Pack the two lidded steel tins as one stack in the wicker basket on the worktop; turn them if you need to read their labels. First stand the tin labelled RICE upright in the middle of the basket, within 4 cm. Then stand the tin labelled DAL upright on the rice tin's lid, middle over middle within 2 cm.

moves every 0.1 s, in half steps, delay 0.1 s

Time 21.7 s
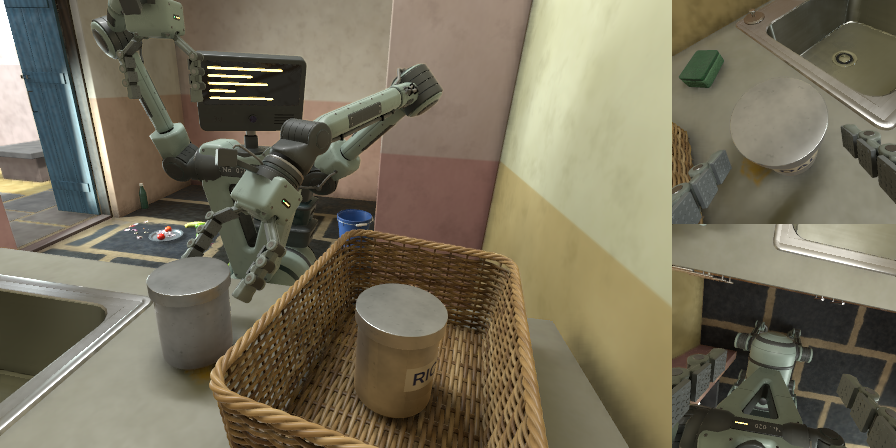C522 R422513428500600500402500520116e371482490 L460566354453571448425500567116e543505451

L480538477499500502462e492526464
L486526485e493518477
L492516491e493508487
L495506494498500499500e495502494
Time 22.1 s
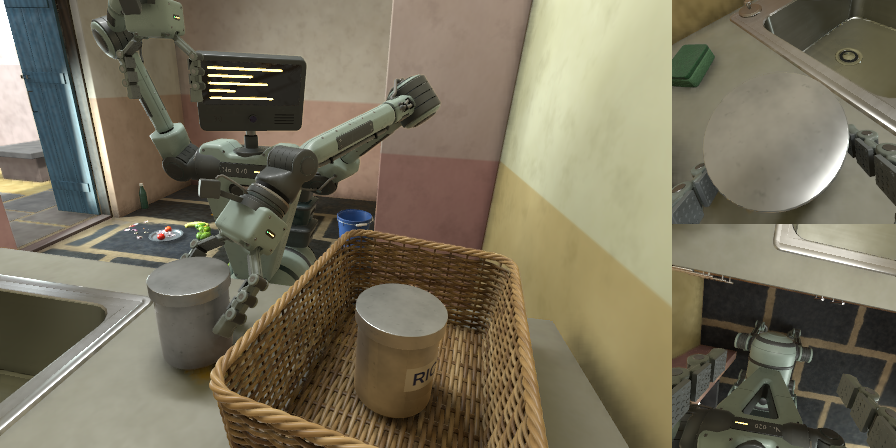C522 R422513428500600500402500520116e371482490 L456574349453571448426500567110e540510443

L499500497
hold
L502500501500500500490
L500500500500500500490
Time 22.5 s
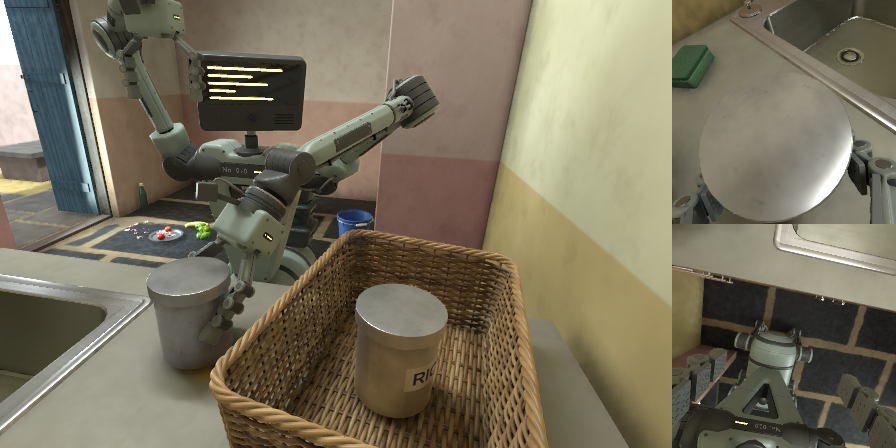C522 R422513428500600500402500520116e371482490 L456575349453571447426500567087e540511442

L500500500500500500490
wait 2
L504486499500498500500
L509468499500496500500
L514440496500492500500e508492515
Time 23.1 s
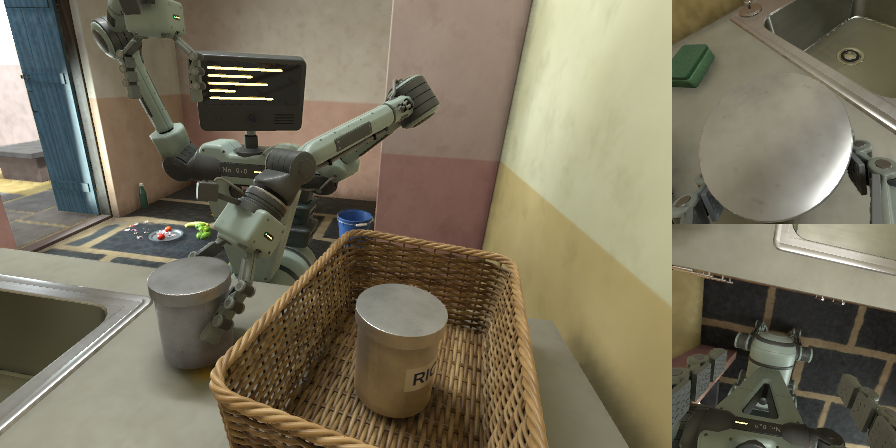C522 R422513428500600500402500520116e371482490 L456574349453571447425500566087e540510443

L523418495500488500500e512494516
L528402492500486500500
L530398491500486500500
L537400489500486500500
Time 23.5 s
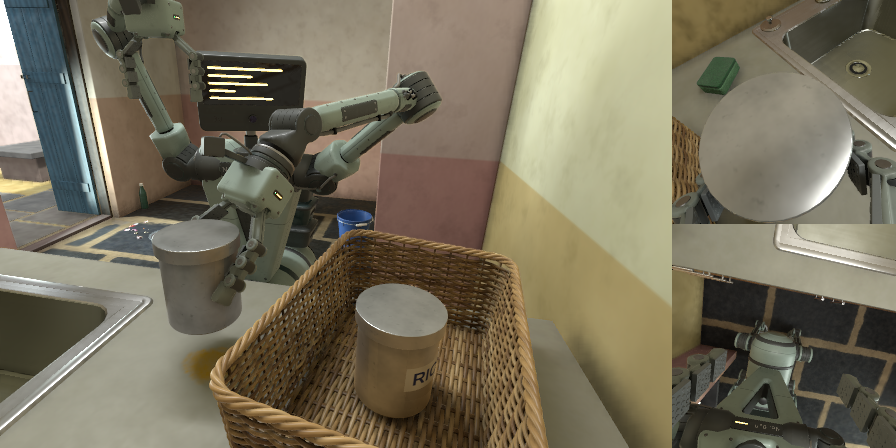C522 R422513428500600500402500520116e371482490 L461557347458571444420500560087e542508447

L548406486498484499500
L564418482498480499500
L578430478500480500500
L587446475500480500500e512502510
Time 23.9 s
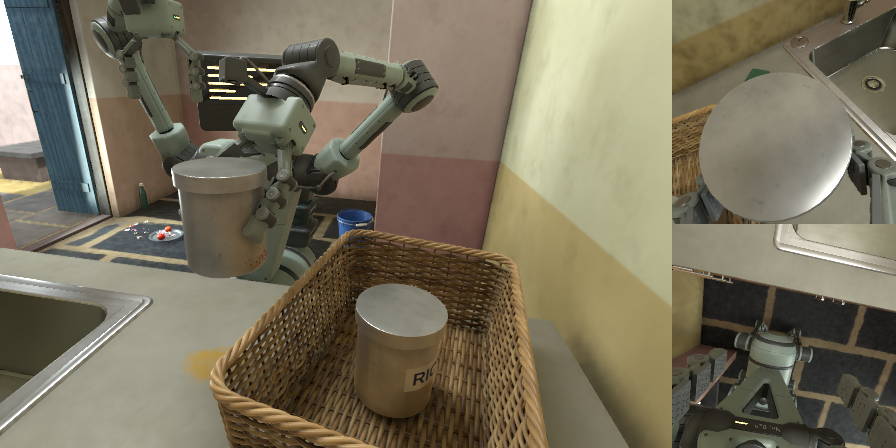C522 R422513428500600500402500520116e371482490 L472537344465571439413500550087e541503452

L596464473498480499500
L601482471498480499500
L603492471500482500500
L603500471500482500500
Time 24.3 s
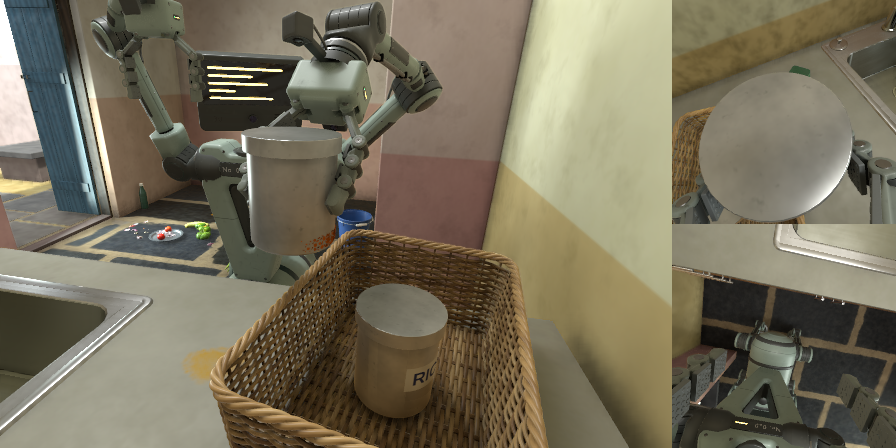C522 R422513428500600500402500520116e371482490 L493528338474571434407500536087e544504454

L601506471498482499500
L587518477498484499500
L569530482500488500500
L539532489500492500500
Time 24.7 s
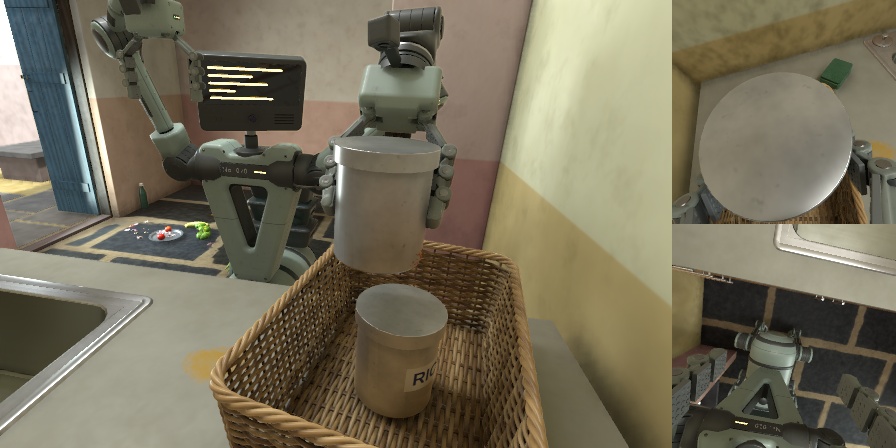C522 R422513428500600500402500520116e371482490 L514530332483571431403500524087e548507454

L516528497
L502514501
hold
hold
